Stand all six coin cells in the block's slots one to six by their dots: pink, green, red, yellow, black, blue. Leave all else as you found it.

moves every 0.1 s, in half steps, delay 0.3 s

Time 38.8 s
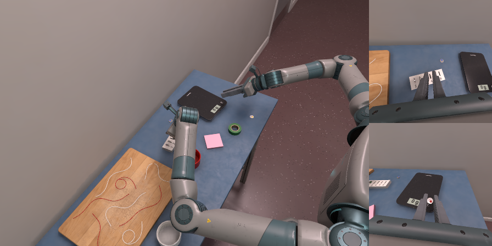C549 R546742509421557522539521590019e683701513 L486738450475584549551468580013e508706336

R433458386490468526500e451534496 L534464533519522458500
R434458388489468528500e446538493 L534466531517522458500
R434458388489470528500e440538492 L534466531517522460500
R435460394490470526500 L534466531517522460500
R434460404492472524500 L536466530517522460500
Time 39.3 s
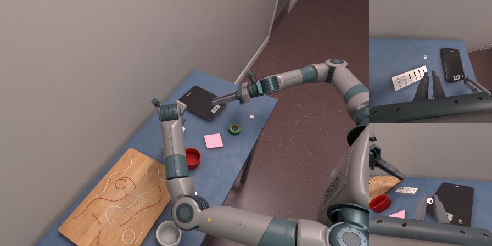C549 R532734486409542499514532594019e675706513 L493731457508579561550444566013e510707339

R435462428494476521500 L539470528517522458500
R439468454495482517500 L545478525517520460500
R451478476496488511500 L550492518516518463500
R465484488 L554502509515516469500
R481488495 L547508502510512478500
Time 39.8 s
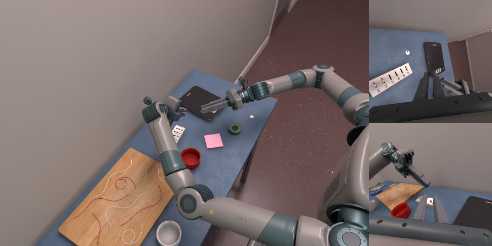C549 R518726467406525478489538592019e662713511 L500725464539565565540424551013e513706348

L538508497
L524504496
hold
L506500497
hold
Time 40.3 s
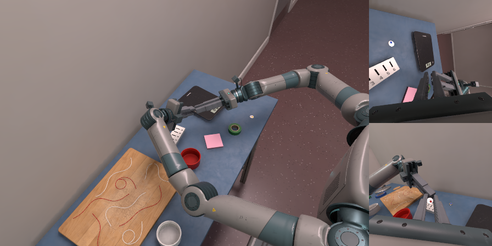C549 R512724465406521474484539591019e656713511 L509726466556551566530414542013e517711352

hold
hold
L501496496500500500488
hold
hold
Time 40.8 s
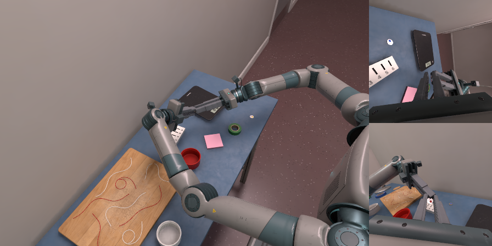C549 R512724465406521474484539591019e656713511 L510726466556551566530414542013e517712352

hold
L502498498
hold
hold
R499498496500500500519
